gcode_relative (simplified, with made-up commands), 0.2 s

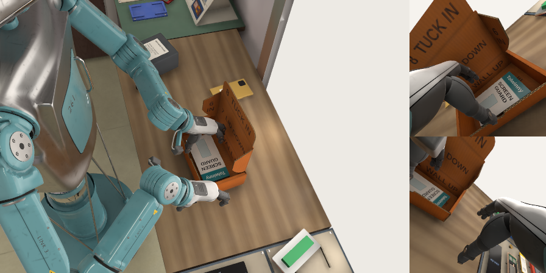R 435 -218 926, -1 1 -100, 98 18 -1, 96, tips 15 -9 124, 21 102 125, 4 102 126. L 460 -18 893, 4 1 -100, -95 -32 -4, 90, tips 15 6 124, 21 -98 125, 4 -100 125. Base. Camera 357 -610 1883, 9 53 -84, 100 -7 6

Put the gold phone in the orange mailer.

T1 G91 G1 X0.0 Y0.0 Z0.0 A0.0 B0.0 C0.0 S95.9
T2 G91 G1 X-38.3 Y15.6 Z16.6 A1.4 B-4.2 C-0.6 S88.3
